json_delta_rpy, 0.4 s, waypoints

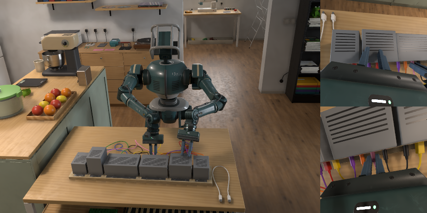R 662 -38 63, 40 1 -92, -2 -100 -2, 11. L 713 140 121, 63 -15 -76, -23 -97 0, 25. Base. Camera 1988 154 1020, -89 -10 -44, -9 100 -4

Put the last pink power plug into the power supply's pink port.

{"right": {"position": {"x": 0.3, "y": 0.1, "z": -1.2}, "rotation": {"roll": -0.1, "pitch": -0.8, "yaw": -0.8}, "grip": 0.20}, "left": {"position": {"x": 0.3, "y": 0.9, "z": -17.8}, "rotation": {"roll": 0.2, "pitch": 1.9, "yaw": 0.1}}, "base": {"forward": 0.0, "left": 0.6, "turn_left": 0.0}}
